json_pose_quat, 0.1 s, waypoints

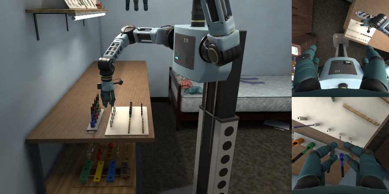R 440 -238 122, 0 0 -100, -13 99 0, 14, tips 19 -15 131, 19 15 131, -19 15 131, -19 -15 131. L 348 17 620, 0 0 -100, 0 -100 0, 112, tips 19 66 131, 19 -66 131, -19 -66 131, -19 66 131. Base. Camera 634 983 614, -30 -89 -35, -95 32 0
{"right": {"position": [0.440, -0.238, 0.122], "rotation": [0.001, -0.065, 0.998, 0.001], "gripper": 0.014, "thumb": [0.019, -0.015, 0.131], "index": [0.019, 0.015, 0.131], "middle": [-0.019, 0.015, 0.131], "ring": [-0.019, -0.015, 0.131]}, "left": {"position": [0.348, 0.017, 0.620], "rotation": [0.001, -1.000, 0.000, 0.001], "gripper": 0.112, "thumb": [0.019, 0.066, 0.131], "index": [0.019, -0.066, 0.131], "middle": [-0.019, -0.066, 0.131], "ring": [-0.019, 0.066, 0.131]}, "base": [0.000, 0.000, 0.000]}

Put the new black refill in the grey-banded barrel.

{"right": {"position": [0.440, -0.238, 0.121], "gripper": 0.015}, "left": {"position": [0.348, 0.018, 0.620], "rotation": [0.000, -1.000, 0.000, 0.000]}, "base": [0.000, -0.001, 0.001]}
